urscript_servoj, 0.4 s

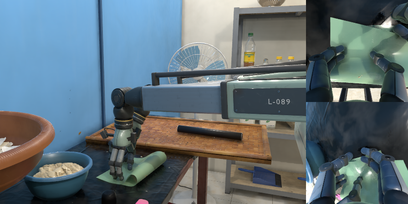R joints 0 81 192 26 -62 108, 739 -75 24, 35 39 -85, -35 -79 -51, 19, tips 0 -19 146, 12 18 146, -12 16 146. L joints -15 85 224 0 -84 104, 669 1 17, 1 1 -100, -3 -100 -1, 62, tips 0 40 146, 12 -38 146, -12 -39 146. Torso joints 563. Camera 256 807 415, 35 -92 -18, -93 -36 0
servoj([0.0017, 1.4223, 0.192, 0.4605, -1.0832, 1.8823]) # right
rq_move(217) # right
set_thumb([0.000, -0.019, 0.146]) # right
set_index([0.012, 0.018, 0.146]) # right
set_middle([-0.012, 0.016, 0.146]) # right
servoj([-0.2699, 1.4753, 0.224, -0.0083, -1.4729, 1.8127]) # left
rq_move(130) # left
set_thumb([0.000, 0.040, 0.146]) # left
set_index([0.012, -0.038, 0.146]) # left
set_middle([-0.012, -0.039, 0.146]) # left
set_torso([0.563])

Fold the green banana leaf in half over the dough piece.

servoj([0.0039, 1.4141, 0.190, 0.4581, -1.0741, 1.8900]) # right
rq_move(195) # right
set_middle([-0.012, 0.038, 0.151]) # right
servoj([-0.2721, 1.4694, 0.226, -0.0171, -1.4701, 1.8191]) # left
rq_move(131) # left
set_thumb([0.000, 0.039, 0.145]) # left
set_middle([-0.012, -0.039, 0.147]) # left
